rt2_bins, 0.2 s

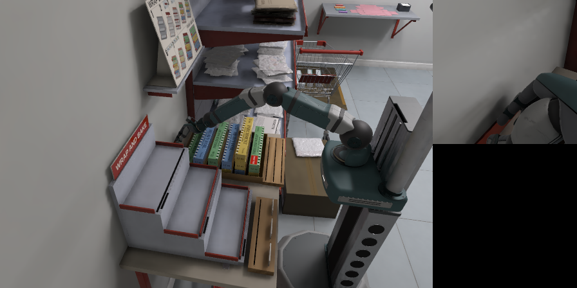R 838 -166 912, 59 43 -68, 41 -89 -21, 7, tips 15 31 124, 16 62 125, 7 43 74. Base. Camera 407 986 1845, 15 -77 -62, -98 -19 -1

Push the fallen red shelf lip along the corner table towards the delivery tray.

0 129 158 127 137 123 128 237 128 128 128 128 128 128 128 128 128 128 128 128
